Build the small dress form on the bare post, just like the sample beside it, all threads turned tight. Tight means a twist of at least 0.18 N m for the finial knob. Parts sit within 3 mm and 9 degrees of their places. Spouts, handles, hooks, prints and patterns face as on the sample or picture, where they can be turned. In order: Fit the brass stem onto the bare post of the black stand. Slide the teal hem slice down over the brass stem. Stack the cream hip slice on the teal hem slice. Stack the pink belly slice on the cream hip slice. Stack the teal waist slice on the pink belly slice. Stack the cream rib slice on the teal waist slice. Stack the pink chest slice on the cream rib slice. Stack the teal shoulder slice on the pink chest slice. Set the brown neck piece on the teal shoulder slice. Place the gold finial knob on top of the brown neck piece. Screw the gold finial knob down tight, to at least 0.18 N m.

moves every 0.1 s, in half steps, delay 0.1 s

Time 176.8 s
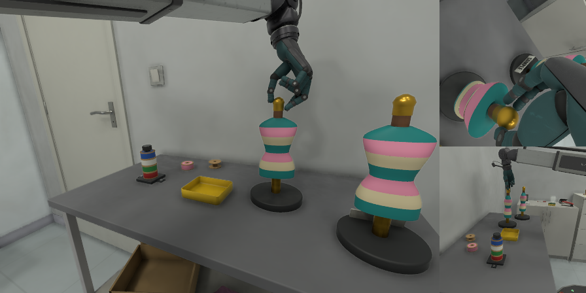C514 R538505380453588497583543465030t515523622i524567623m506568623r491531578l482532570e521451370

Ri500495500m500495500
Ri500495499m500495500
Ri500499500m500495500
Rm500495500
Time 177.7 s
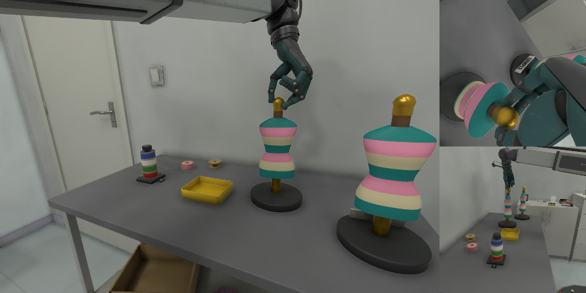C514 R538505380453588497583543465021t515526622i524562623m506561622r491531575l483531567e520451370

Rr500499496l501500496
Rr500499496l501500496
Rr500499496l501500496
Rr500499496l501500496
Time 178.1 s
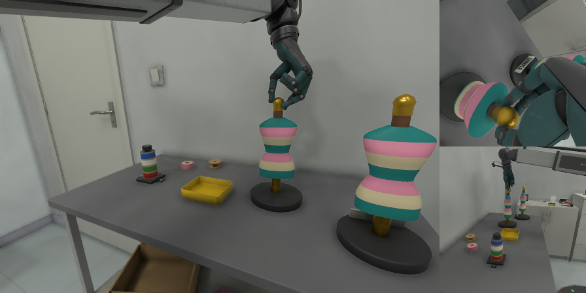C514 R538505380453588497583543465020t515526622i524562623m505561622r492529571l483531561e520451370

Rr500499496
Rr500499496l500500497
R500500500500502500500r500500496
R500504500500512500500
R501506497501524502500
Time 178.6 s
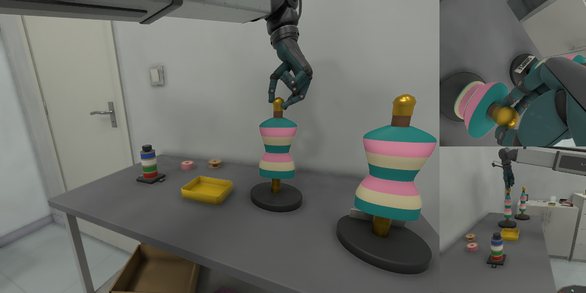C514 R538505380453588498583543464020t515526622i524562623m505561622r492528566l483531557e520451370

R501508497501538502500t503528489i497486496r500500497
R500510496498552501500t505532487i497484495m500486493
R497510495498558501500t508536484i497484494m500484492
R497508495498560501500t510538483m500483492r500501498
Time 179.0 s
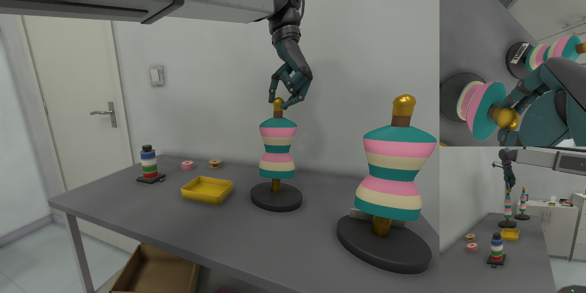C514 R539505380455588512569543442020t509524621i524559622m506560622r492528564l483531556e523451370

R495508496501560502500t512539482i496486495
R496508498501560502500t515539482
R494508499499560503500
R493508500499556503500t520539481i497489496m494481491
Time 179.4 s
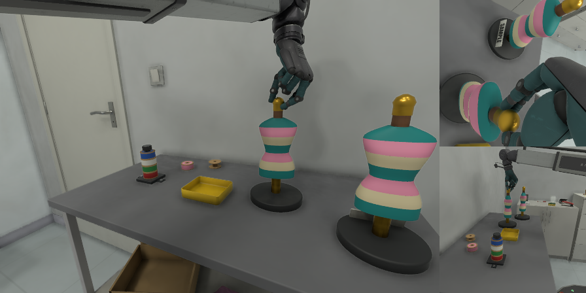C514 R539506379464589529540543419018t504525621i524556621m510561621r492529564l483531556e525451368

R494506502501536502500t523540481
R495506503501516502500
Rt526540480i497488495m494480490
hold
